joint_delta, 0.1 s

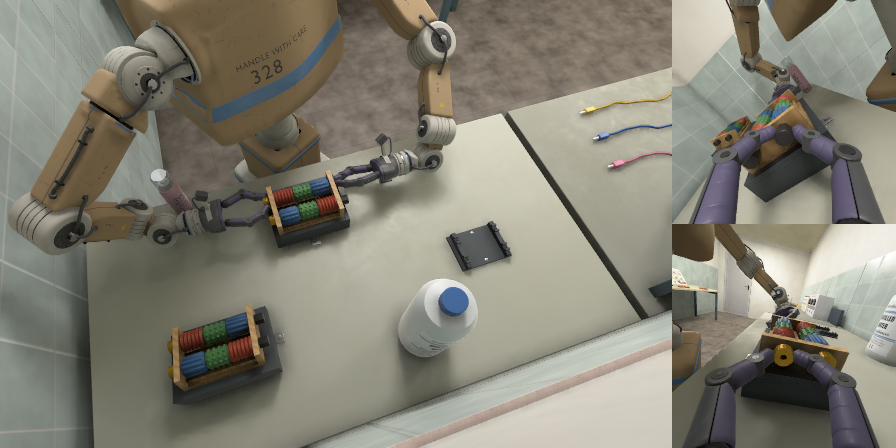R joints 22 71 -119 110 57 41 116, 190 -220 72, 51 86 0, 85 -50 18, 18, tips 0 -18 146, 0 17 146. L joints 57 11 -97 55 -30 69 81, 286 -48 75, -51 -86 0, -69 40 -60, 16, tips 0 17 145, 0 -16 146. Torso joints 537. Base. Camera 628 -444 882, -30 33 -90, 75 66 0

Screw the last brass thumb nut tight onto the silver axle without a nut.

R476503535500485506766485t500512496i500482493 L503505486511539500434485t500488495i500520491 B500500500
